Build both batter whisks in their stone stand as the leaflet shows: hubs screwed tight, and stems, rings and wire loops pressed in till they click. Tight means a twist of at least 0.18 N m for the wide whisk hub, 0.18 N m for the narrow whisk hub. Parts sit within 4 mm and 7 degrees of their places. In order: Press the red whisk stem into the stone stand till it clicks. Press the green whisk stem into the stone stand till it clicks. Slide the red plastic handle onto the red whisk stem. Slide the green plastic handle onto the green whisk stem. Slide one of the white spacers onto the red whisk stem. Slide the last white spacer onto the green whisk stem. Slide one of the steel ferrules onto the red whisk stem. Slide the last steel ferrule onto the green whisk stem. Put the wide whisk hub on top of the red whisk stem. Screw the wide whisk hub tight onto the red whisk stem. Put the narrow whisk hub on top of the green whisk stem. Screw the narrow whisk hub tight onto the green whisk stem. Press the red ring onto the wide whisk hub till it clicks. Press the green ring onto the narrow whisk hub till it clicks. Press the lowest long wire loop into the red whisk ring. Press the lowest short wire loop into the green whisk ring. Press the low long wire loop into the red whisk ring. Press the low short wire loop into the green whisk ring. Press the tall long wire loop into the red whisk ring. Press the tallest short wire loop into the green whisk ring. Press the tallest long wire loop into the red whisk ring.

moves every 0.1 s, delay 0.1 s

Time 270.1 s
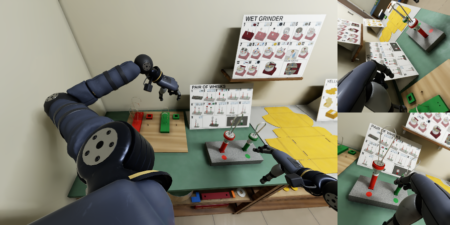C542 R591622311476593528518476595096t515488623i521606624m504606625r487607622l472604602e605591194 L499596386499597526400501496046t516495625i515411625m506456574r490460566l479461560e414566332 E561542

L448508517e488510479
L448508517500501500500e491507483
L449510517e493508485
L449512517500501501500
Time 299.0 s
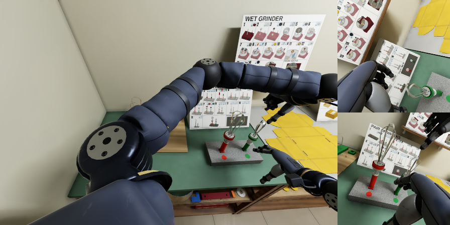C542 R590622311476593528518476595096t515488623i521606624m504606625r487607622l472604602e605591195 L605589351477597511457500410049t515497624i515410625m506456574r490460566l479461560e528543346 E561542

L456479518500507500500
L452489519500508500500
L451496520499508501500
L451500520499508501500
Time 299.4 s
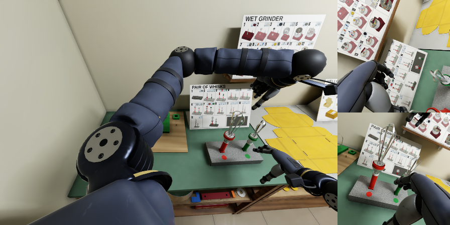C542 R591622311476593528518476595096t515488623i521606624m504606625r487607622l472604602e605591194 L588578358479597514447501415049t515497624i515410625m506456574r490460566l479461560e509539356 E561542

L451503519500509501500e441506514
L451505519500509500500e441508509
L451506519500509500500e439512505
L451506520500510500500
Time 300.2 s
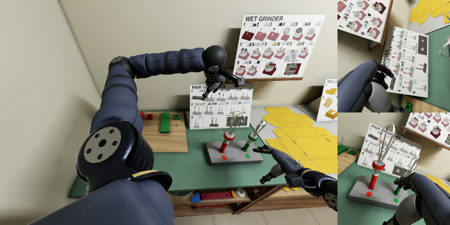C542 R591622311476593528518476595096t515488623i521606624m504606625r487607622l472604602e605591194 L545582376483597519425500433049t515497624i515410625m506456574r490460566l479461560e456549361 E561542

L450506519500510500500
L451506519500510500500e451518471
L451506520499511500500e459517471
L451506520499511500500e463518470
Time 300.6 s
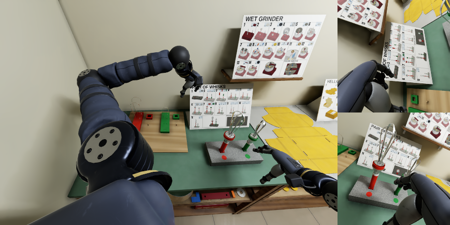C542 R591622311476593528518477595096t515488623i521606624m504606625r487607622l472604602e605591194 L523585384486597522416500446049t515497624i515410625m506456574r490460566l479461560e432556350 E561542

L451507520500511500500
L451506519501511500500
L451506519500510501500
L451506520500510501500e484511479
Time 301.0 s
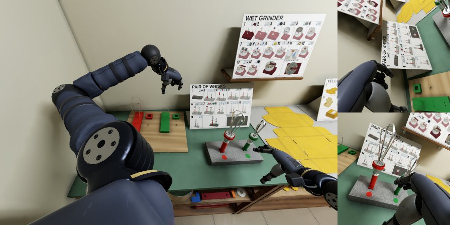C542 R591622311476593527518477595096t515488623i521606624m504606625r487607622l472604602e605590194 L501587393491597524408501461049t515497624i515410625m506456574r490460566l479461560e417563337 E561542

L451506520500510500500e489512483
L451508520500510500500e492511486
L451509520500510501500e495507491
L451510519500509501500e497506494
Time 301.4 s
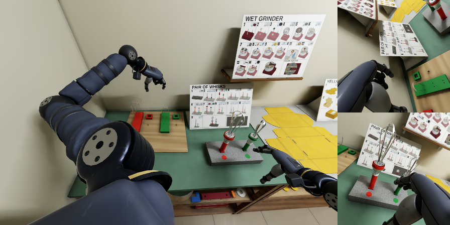C542 R591622311476593528518476595096t515488623i521606624m504606625r487607622l472604602e605591194 L480591402494597525403500475049t515497624i515410625m506456574r490460566l479461560e412568329 E561542

L452512519500509500500
L454517519500509500500
L456522518501508501500
L461529516501507501500
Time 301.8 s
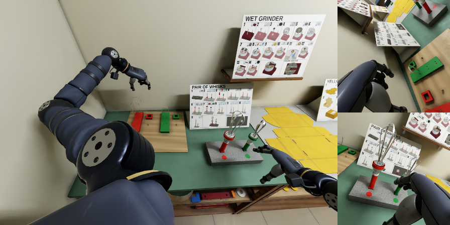C542 R591622311476593528518476595096t515488623i521606624m504606625r487607622l472604602e605591195 L459596410498597525401501489049t515497624i515410625m506456574r490460566l479461560e411570328 E561542

L468537513500507501500
L479539509500505501500
L490535504501503500500
L497525501501502500500
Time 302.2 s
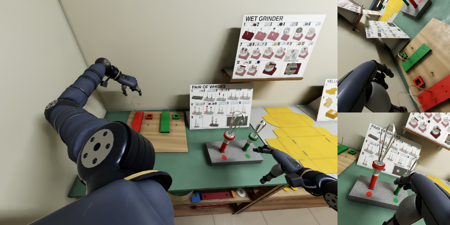C542 R591622311476593528518476595096t515488623i521606624m504606625r487607622l472604602e605591194 L445612416500597525400500499049t515497624i515410625m506456574r490460566l479461560e413572330 E561542

L499511499
hold
hold
hold
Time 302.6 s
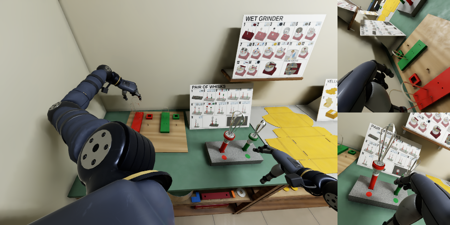C542 R591622311476593528518477595096t515488623i521606624m504606625r487607622l472604602e605591194 L444618416500597526400500501049t515497624i515410625m506456574r490460566l479461560e414573330 E561542

L500511500
L500522500500499500500e503511500
L499523500
L499520500500499500500
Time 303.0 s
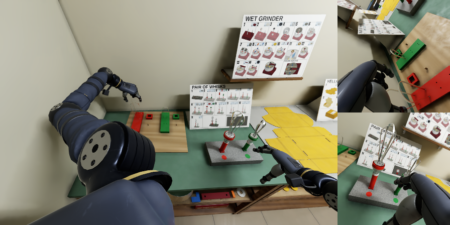C542 R591622311476593528518476595096t515488623i521606624m504606625r487607622l472604602e605591195 L444623416500597526400500500049t515497624i515410625m506456574r490460566l479461560e414576330 E561542

L500516499
L500512499
L500506500
hold
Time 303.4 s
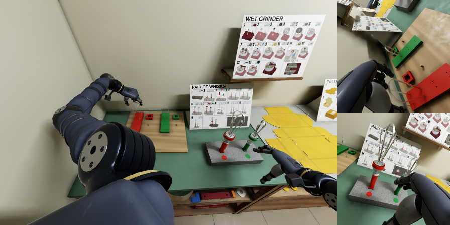C542 R591622311476593528518476595096t515488623i521606624m504606625r487607622l472604602e605591194 L444630416500597526400500499049t515497624i515410625m506456574r490460566l479461560e415578329 E561542

hold
hold
Lt500491500i500508500
L500500499t500497500i500503500
Lt500493500i500507500m500500498r500500498l500500498
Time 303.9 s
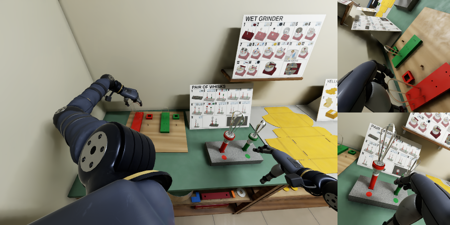C542 R591622311476593528518477595096t515488623i521606624m504606625r487607622l472604602e605591194 L444631416500597526400500499043t515493624i515414626m506456574r490460566l479461560e415578330 E561542

Lt500496500i500505500m500501500r499500500l500501500
hold
Lt500499500i500501500m500500501r500500501l500500501
Lt500495500i500505500m500500499r500500499l500499499
Lt500490499i500510499m500500497r500500497l501500497
L500497500t501488499i501511499r500500497l501500497
